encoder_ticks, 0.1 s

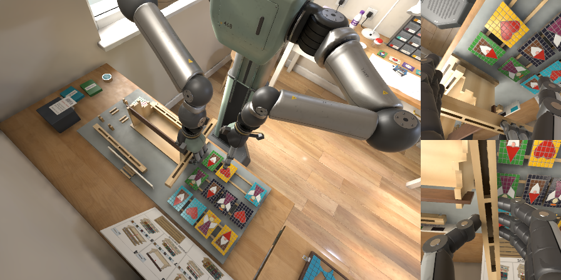R joints 99 -5 -109 79 -71 12 77, 510 93 1055, 2 2 -100, -14 99 1, 18, tips 0 -20 144, 23 16 147, 0 15 147, -23 15 147. L joints 90 54 -102 134 -71 -12 21, 394 179 1042, 9 -16 -98, 83 55 -1, 126, tips 0 76 145, 23 -74 147, 0 -74 147, -23 -74 147. Torso joints 884. Base. Camera 776 296 1742, -45 -23 -86, -60 79 11
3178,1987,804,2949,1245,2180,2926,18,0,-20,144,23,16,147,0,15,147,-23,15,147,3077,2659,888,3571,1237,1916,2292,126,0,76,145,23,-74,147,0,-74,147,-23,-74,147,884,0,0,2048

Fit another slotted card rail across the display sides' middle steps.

3190,1992,814,3037,1243,2156,2901,3,0,7,132,23,1,141,0,1,141,-23,-1,140,3077,2659,888,3571,1237,1916,2292,126,0,75,145,23,-74,147,0,-74,147,-23,-74,147,884,0,0,2048
